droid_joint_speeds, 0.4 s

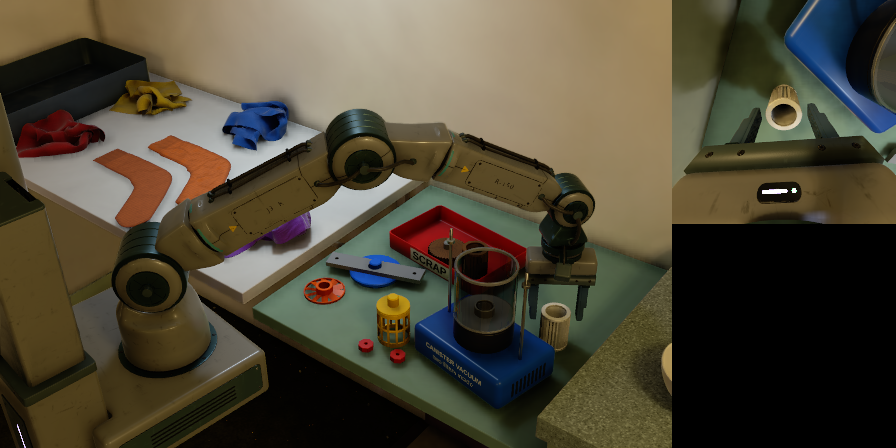R joints 38 56 4 62 -4 62 -75, 596 -402 850, 0 -1 -100, -66 75 -1, 66. Torso joints 470. Base. Camera -426 -1059 1792, 54 65 -54, 75 -66 -5

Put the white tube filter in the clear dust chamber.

[0.00, 0.01, 0.00, 0.00, 0.00, -0.01, 0.00, 0.40, 0.000, 0.000, 0.000, 0.000]
